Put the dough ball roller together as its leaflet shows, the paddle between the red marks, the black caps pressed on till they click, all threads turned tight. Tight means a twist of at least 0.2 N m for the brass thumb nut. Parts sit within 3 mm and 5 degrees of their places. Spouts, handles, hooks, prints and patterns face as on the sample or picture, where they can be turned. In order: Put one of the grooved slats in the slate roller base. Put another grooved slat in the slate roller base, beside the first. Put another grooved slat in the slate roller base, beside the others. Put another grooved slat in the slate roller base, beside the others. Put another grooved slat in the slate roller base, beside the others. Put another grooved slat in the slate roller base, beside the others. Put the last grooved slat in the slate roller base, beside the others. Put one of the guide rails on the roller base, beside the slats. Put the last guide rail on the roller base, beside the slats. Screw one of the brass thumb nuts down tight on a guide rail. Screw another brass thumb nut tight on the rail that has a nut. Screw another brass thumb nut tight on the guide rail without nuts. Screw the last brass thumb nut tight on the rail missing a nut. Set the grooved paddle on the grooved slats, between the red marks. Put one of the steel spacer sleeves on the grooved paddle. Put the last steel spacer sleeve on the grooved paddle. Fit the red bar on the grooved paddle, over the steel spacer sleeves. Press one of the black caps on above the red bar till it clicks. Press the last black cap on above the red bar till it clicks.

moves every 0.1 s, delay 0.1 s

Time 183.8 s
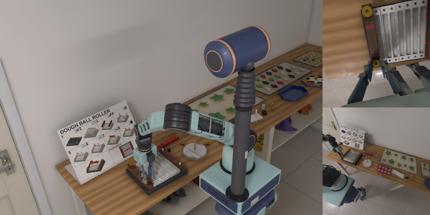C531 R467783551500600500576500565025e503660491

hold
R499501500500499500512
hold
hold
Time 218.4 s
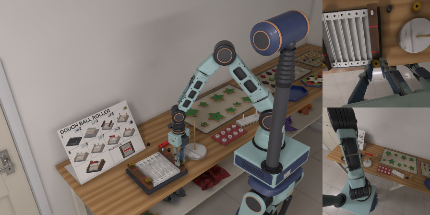C531 R507782578500600499576500565024e557641582

R499500500499557501500
R499500500499557501500e498499480
R499500500499557501500
R499500500500557500500
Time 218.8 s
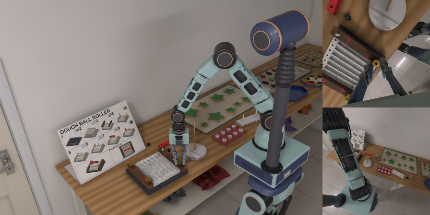C531 R507783578500600499599500485024e556640573

R499500500500558500500
R499500500500557501500
R499500500499556500500e497502480
R499500500499557500500
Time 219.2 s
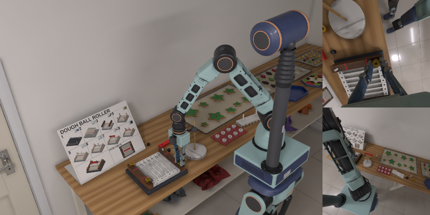C531 R507783579500600500554500416024e555640565

R499500500500558501500
R499500500499558501500
R499500500499557500500
R499500500499556500500e496506478
